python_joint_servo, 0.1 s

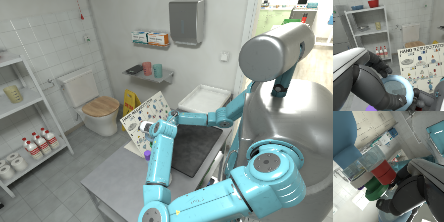R joints 29 13 -20 71 -63 81 -6, 478 -17 310, 52 83 18, -85 53 -1, 12, tips 16 28 124, 16 66 125, 6 45 63. L joints 61 29 -64 117 32 -69 88, 481 -13 370, 9 -57 -81, -99 0 -11, 54, tips 19 -12 124, 21 -81 125, 6 -81 124. Torso joints 423. Base. Camera 147 556 936, 34 -75 -57, -93 -37 -7
right.servo_j([0.498, 0.219, -0.347, 1.242, -1.098, 1.413, -0.100])
right.gripper.move(0.012)
right.move_thumb(0.016, 0.028, 0.124)
right.move_index(0.016, 0.066, 0.125)
right.move_middle(0.006, 0.045, 0.063)
left.servo_j([1.057, 0.508, -1.113, 2.041, 0.551, -1.201, 1.539])
left.gripper.move(0.054)
left.move_thumb(0.019, -0.012, 0.124)
left.move_index(0.021, -0.081, 0.125)
left.move_middle(0.006, -0.081, 0.124)
torso.move(0.423)
base.move(0.000, 0.000, 0.000)

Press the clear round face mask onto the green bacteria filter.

right.servo_j([0.505, 0.216, -0.348, 1.234, -1.098, 1.414, -0.101])
right.gripper.move(0.000)
right.move_thumb(0.017, 0.039, 0.122)
right.move_index(0.017, 0.056, 0.122)
left.servo_j([1.030, 0.504, -1.132, 2.019, 0.524, -1.184, 1.539])
left.move_thumb(0.013, -0.012, 0.125)
left.move_middle(0.003, -0.081, 0.126)
torso.move(0.422)
